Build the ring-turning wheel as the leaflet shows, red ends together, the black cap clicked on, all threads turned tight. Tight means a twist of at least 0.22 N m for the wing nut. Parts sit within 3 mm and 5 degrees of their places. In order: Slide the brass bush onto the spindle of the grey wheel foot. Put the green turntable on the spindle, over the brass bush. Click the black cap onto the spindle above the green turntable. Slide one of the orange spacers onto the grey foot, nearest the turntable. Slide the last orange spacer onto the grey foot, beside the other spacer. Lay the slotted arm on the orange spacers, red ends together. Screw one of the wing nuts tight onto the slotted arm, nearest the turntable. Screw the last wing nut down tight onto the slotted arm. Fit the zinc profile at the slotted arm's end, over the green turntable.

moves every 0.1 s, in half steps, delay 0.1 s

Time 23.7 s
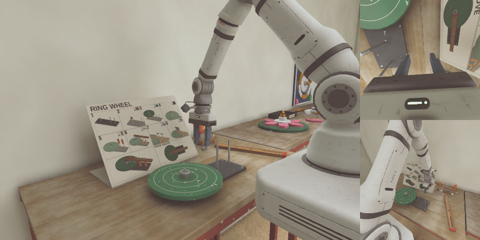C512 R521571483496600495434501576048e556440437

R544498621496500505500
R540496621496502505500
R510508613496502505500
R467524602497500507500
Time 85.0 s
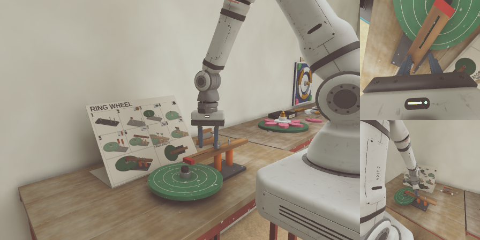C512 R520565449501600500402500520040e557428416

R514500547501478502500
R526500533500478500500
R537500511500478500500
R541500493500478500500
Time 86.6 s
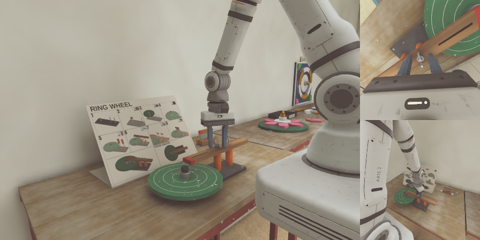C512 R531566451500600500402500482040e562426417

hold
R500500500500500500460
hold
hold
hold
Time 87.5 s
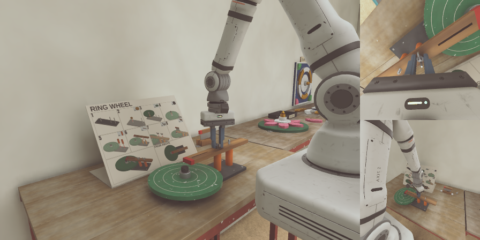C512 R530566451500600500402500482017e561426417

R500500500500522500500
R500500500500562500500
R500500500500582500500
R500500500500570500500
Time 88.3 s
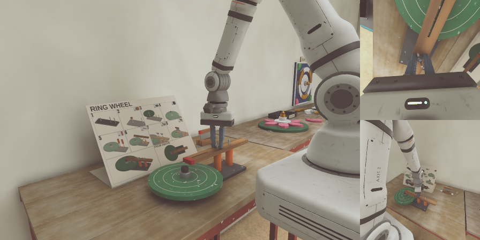C512 R530566451500600500410500544017e561426417

R500500500500542500500
R500500500500540500500
R500500500500540500500
R500500500500542500500
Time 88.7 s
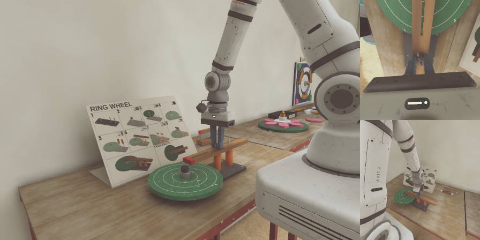C512 R530566451500600500429500570016e561426417

R502500499500542500500
R502500499500542500500
R502500499500542500500
R502500499499542498500
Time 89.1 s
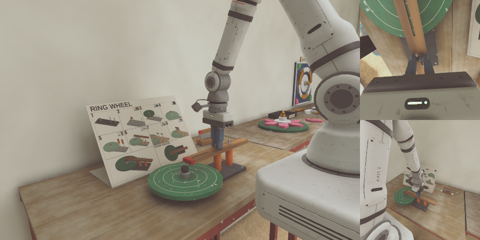C512 R530566451499600500449499586016e562426417

R502500499499536498500
R500500500500500500500
hold
hold
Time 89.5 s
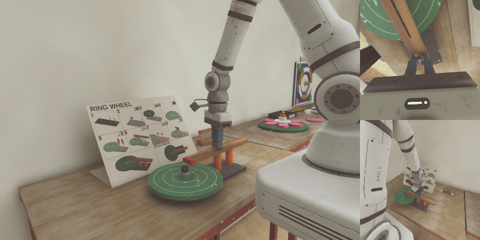C512 R530566451500600500459500591016e561426417

hold
hold
R500500500500500500522
hold
hold
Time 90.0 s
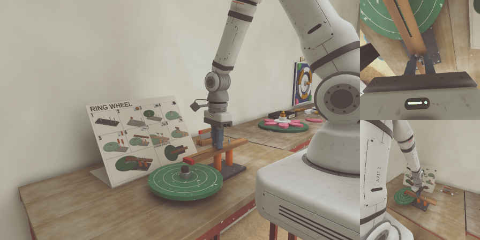C512 R530566451500600500458500591028e561426417

hold
hold
R500488500
R500472500
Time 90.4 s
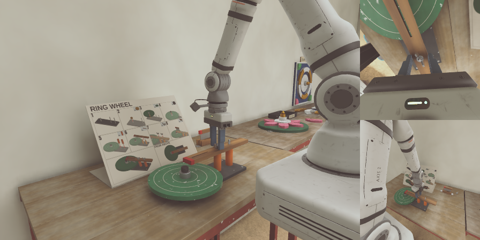C512 R530566451500600500458500591038e561426417

R499456516500498500500
R499448540500494500500
R497460576500488500500
R497480606500482500500
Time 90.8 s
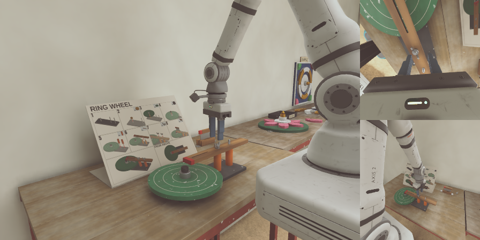C512 R530556459500600500455499589038e566424414

R495496624500476500500
R496502628500474500500
R497500627500472500500
R500500628502472499500
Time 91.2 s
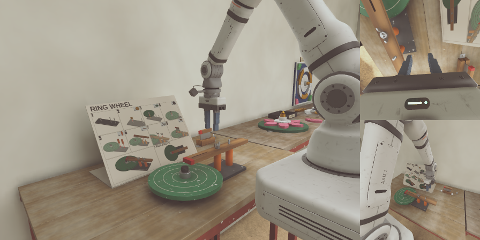C512 R530556484500600499440500580038e564431428

R503500628503472500500
R509502626501472502500
R514500627501472502500
R519500627502472499500
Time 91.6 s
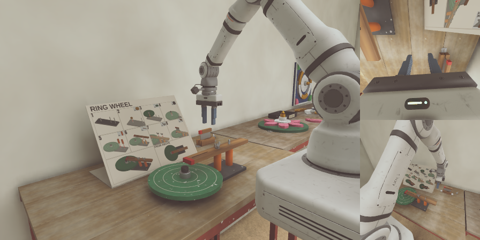C512 R531556510500600499425500566038e564441443

R526502624502472499500
R533504622503472500500
R539516620501472502500
R538532615501472502500
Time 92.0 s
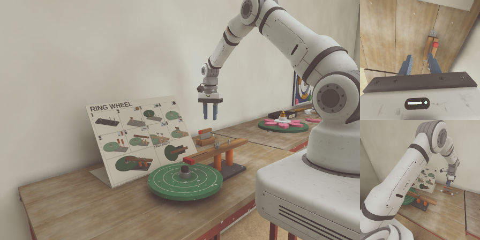C512 R538557535500600500414500550038e566455457

R535552608500472500500
R532568600502472499500
R527574586503472500500
R521570568503474500500
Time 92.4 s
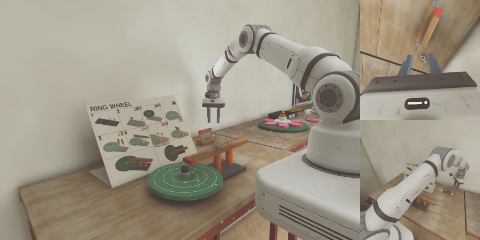C512 R544567553500600499406501534038e567472468

R515556548503478500500
R509540530502484499500
R504524517
hold
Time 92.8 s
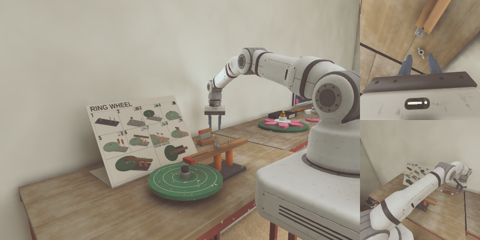C512 R547578562500600500402501521038e569490476

R501502502501500502500
R500498500
hold
R498502501
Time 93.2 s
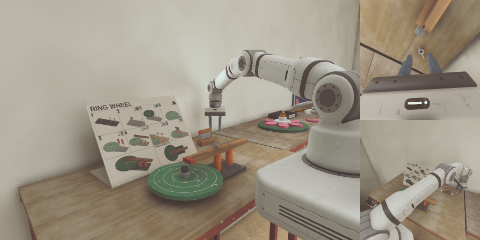C512 R547579563500600500402500521038e569492476

R498512501
R497524502
R497532502
R498534501
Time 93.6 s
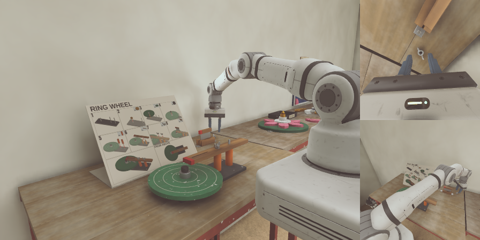C512 R546583563500600500402500521038e568496477

R500530500
R500526500
R500522500
R500518500
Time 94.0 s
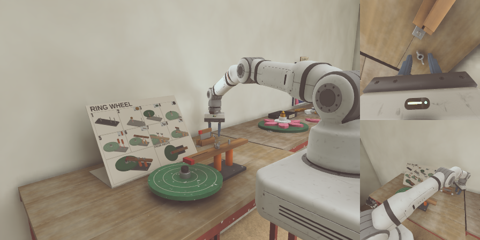C512 R546589563500600500402500521038e568500478

R500510500
hold
hold
R500498500500500500462
hold
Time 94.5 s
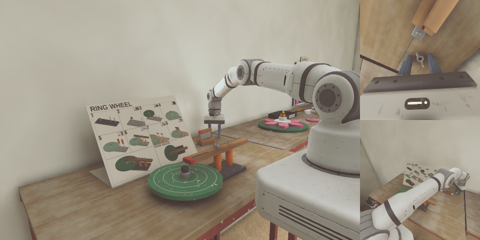C512 R546590563500600500402500521038e568501478

hold
hold
hold
hold
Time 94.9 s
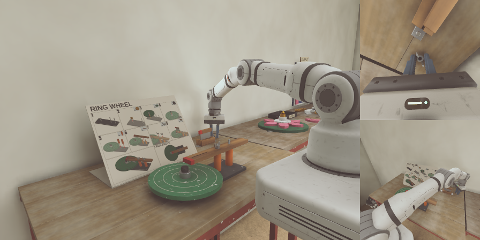C512 R546590563500600500402500521017e568501478

hold
R500490500
R500474500
R504450488500506500500
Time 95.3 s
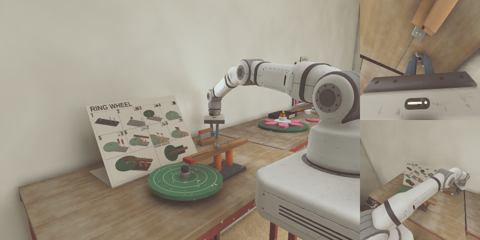C512 R546589563500600500402500521016e568499478

R510430469500514500500
R518414446500524500500
R524412424499534498500
R525414411499542498500
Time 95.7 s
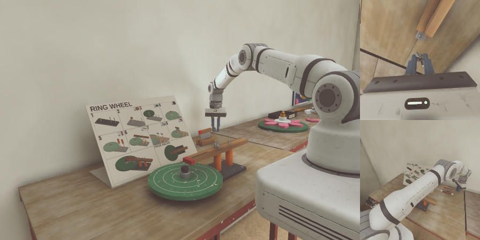C512 R548575556500600501405499532016e570475471

R523418405499544498500
R519428398498544501500
R513440390498544501500
R504454382497546500500
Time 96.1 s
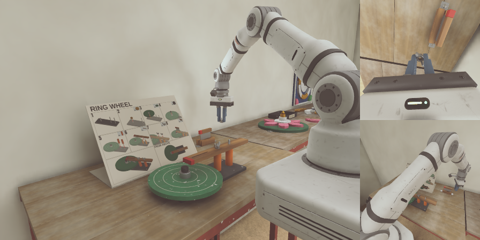C512 R553559536500600501419499559016e573451456

R496464377497546500500
R491476377497544500500
R487486374499544498500
R482494375499544498500
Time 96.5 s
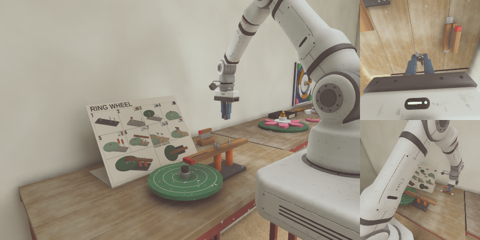C512 R552553515500600501439499579016e574438443

R480498375498546501500
R481498376498546501500
R481498376498544501500
R480500379497544500500
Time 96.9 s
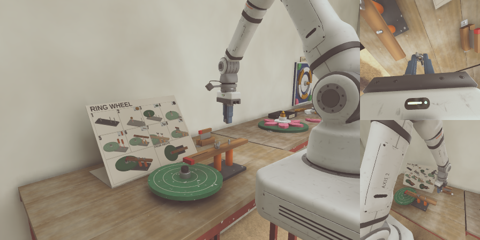C512 R548552487500600501470499596016e574426424

R481502383497544500500
R486514404497540500500
R491528435500534500500
R494536467500524500500
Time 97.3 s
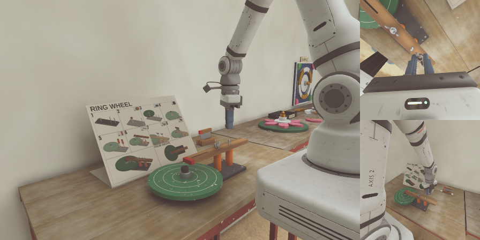C512 R545553467500600500496500600016e574422415

R496534488500512500500
R500522497
R500510500
hold
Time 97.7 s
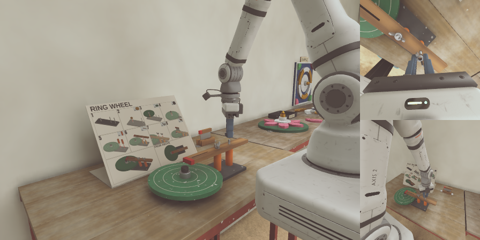C512 R544560462500600500507500600016e571424418

hold
hold
R501502502
R502506503
R502514503
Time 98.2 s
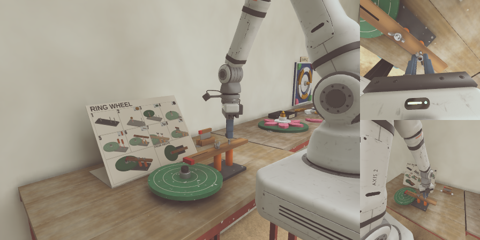C512 R544560462500600500507500600016e571424418

R501520502
R500522500
R500526500500506500500
R500524500499528498500
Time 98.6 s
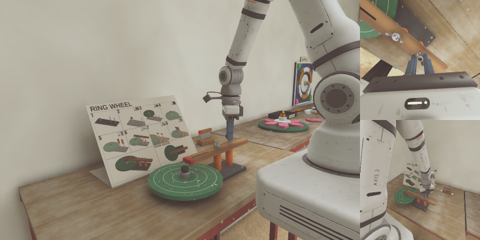C512 R544562463500600501507499600017e570425421

R501516502499554498500
R503504500500582500500
R503504500500600500500
R503504500500602500500
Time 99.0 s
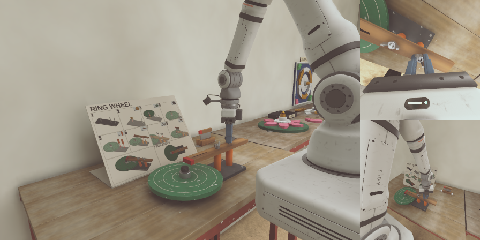C512 R544565463500600500548500588016e569426422

R503502500500590500500
R502500503500556500500
R502500503500524500500
hold
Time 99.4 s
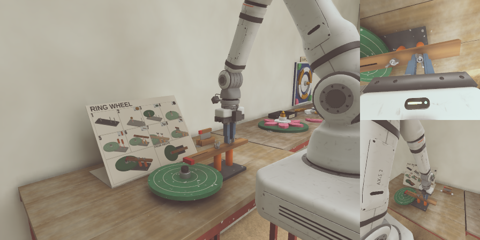C512 R544565463500600500584500554016e569426422

hold
R500500500500500500500
hold
hold
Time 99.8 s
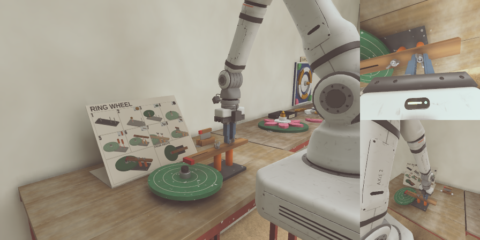C512 R544565463500600499585501553016e569426422

hold
R501500502500500500524
hold
hold
hold
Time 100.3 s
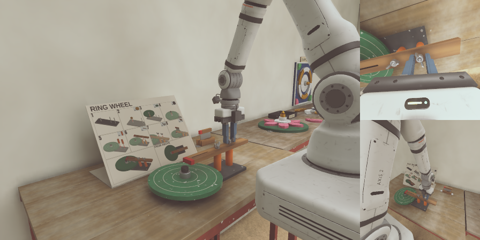C512 R544565463500600499585501553034e569426422

hold
hold
R500500500500498500500
R500498500503484500500
R500498500503464500500
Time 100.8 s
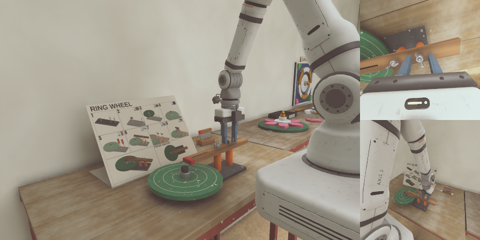C512 R544565463500600500583500556040e569426422

R502498499500452500500
R499498498500450500500
R500498500500466500500
hold
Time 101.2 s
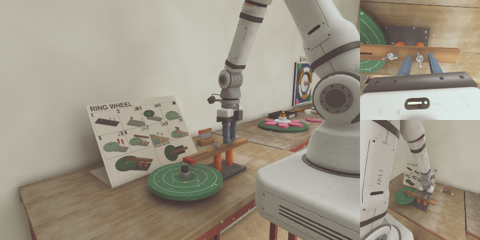C512 R544565463500600500562500578040e569426421

R500500500500498500500
hold
hold
R497496510
R495496521500498500500
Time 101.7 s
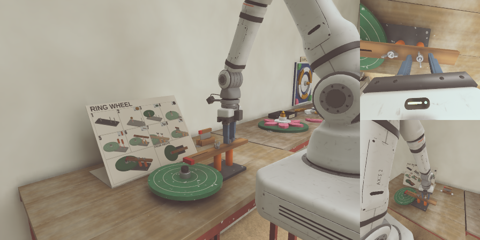C512 R544565463500600500561500579040e569426422

R490498534500492500500
R490500541500484500500
R501498543500480500500
R517500534500478500500
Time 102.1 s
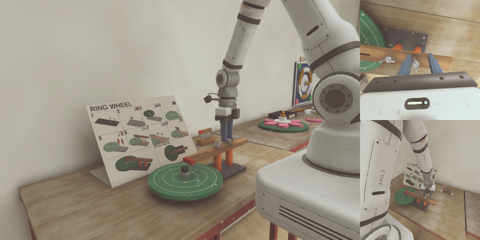C512 R542564470500600500555500583041e568428425

R534500517501478502500
R545500498502478499500
R543500477502478499500
R532500465500478500500
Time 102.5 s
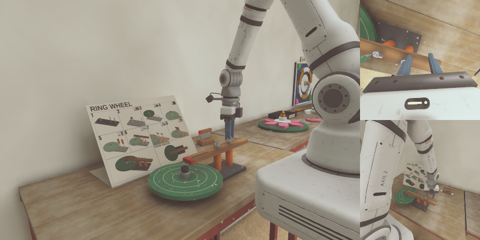C512 R549564472500600500542500591040e572427426

R509500461500478500500
R489500464500478500500
R466500473499478498500
R451500486500478500500
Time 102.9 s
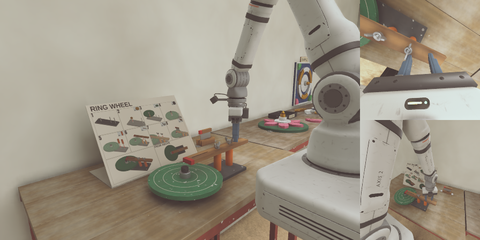C512 R550564465500600500528500596040e571426422

R443500506500478500500
R448500520500478500500
R466500534498478501500
R489500543498480501500
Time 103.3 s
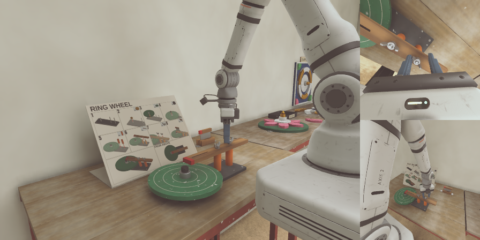C512 R540564467500600500512500599040e566428424

R515500538501480502500
R531500527503478500500
R544500510500478500500
R547500496500478500500
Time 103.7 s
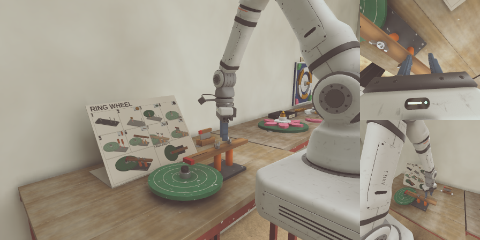C512 R543565473500600500497500600040e569429427

R537500479500478500500
R516500464502478499500
R493500459500478500500
R475500461500478500500
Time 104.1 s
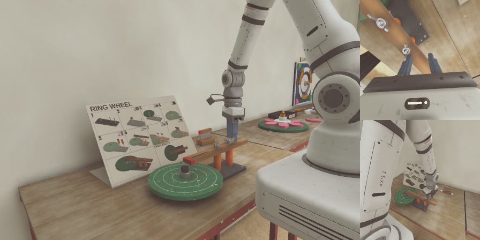C512 R548565469500600500482500598039e571427424

R455500471500478500500
R443500482499480498500
R446500504500480500500
R463500524500478500500
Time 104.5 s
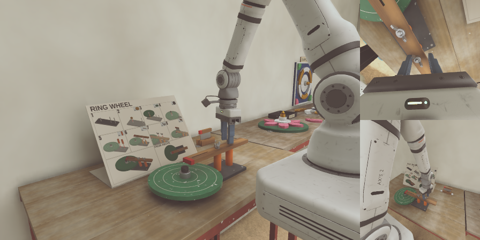C512 R539565464501600500467500595040e566427422

R487500536498478501500
R502500540498478501500
R525500539501480502500
R541500527501478502500
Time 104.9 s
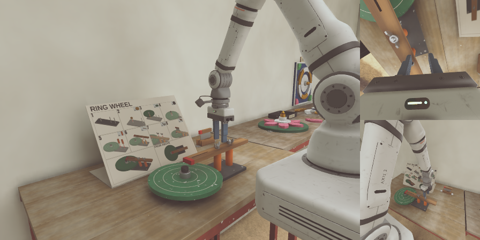C512 R537565470500600499453501588040e566429426

R545500508501478502500
R537500486500478500500
R521500468502478499500
R507500458502478499500
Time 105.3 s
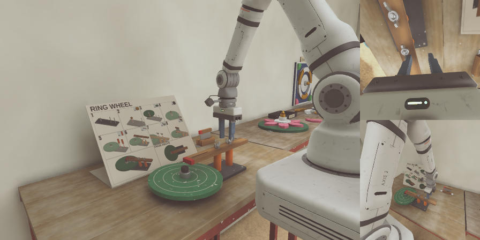C512 R544565471499600500440500580039e569428425

R485500452499478498500
R465500454499478498500
R454500469500478500500
R453500489500480500500
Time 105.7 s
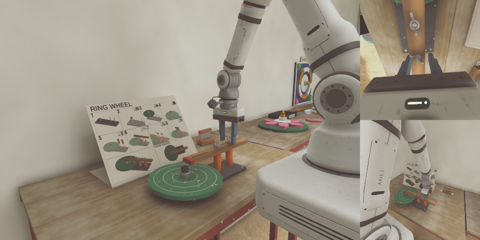C512 R542565463500600500430500571040e567427422

R462500512498480501500
R471500528498478501500
R493500542501478502500
R516500547501478502500
